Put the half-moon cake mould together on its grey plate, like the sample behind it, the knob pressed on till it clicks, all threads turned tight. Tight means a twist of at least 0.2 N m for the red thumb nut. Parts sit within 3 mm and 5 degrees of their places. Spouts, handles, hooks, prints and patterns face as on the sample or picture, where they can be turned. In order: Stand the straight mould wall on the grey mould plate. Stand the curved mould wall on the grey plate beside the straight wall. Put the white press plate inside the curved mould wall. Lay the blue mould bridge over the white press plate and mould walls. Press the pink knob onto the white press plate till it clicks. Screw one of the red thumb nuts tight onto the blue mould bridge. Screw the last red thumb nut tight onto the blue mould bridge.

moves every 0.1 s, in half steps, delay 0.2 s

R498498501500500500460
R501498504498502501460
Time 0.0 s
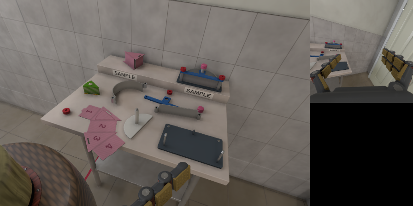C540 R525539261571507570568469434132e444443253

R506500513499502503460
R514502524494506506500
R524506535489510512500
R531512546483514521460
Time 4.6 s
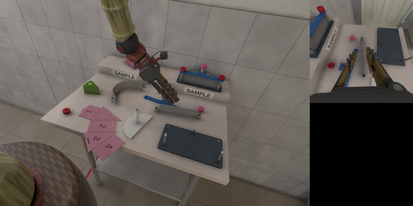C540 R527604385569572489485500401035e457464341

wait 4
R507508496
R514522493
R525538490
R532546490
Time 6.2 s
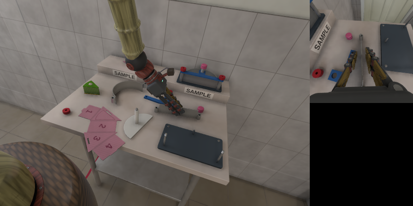C540 R535619383569571488485499401022e465476348

hold
hold
R501486497
R501472494
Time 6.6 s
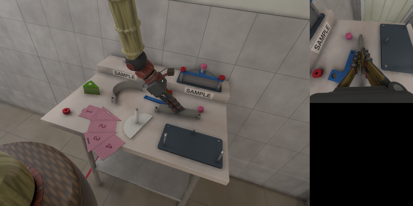C540 R535619383569571488485499401003e465475348

R503452476501502502500
R505442453501504502500
R508444427502506499500
R511454406500508500500
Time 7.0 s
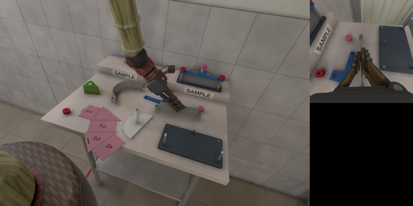C540 R535614381569572488484499401002e465472344

R512460396500510500500
R512460396500510500500
R512462396499510498500
R513462397499510498500
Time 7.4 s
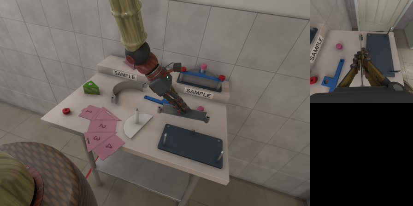C540 R537604364568572486479500402002e464461331

R511468406498508501500
R508472420498508501500
R506482438
R505490453499506498500
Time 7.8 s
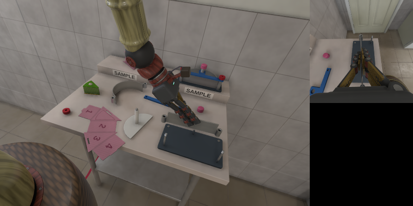C540 R540597343567572482474501403002e463454318

R503500469
R501506480500502500500
R499506491
hold
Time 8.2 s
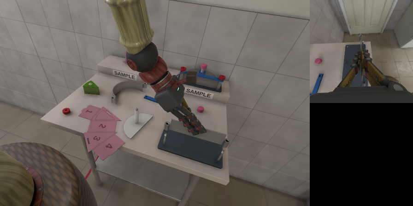C540 R541595333566572479470500405002e464451312

hold
hold
hold
hold
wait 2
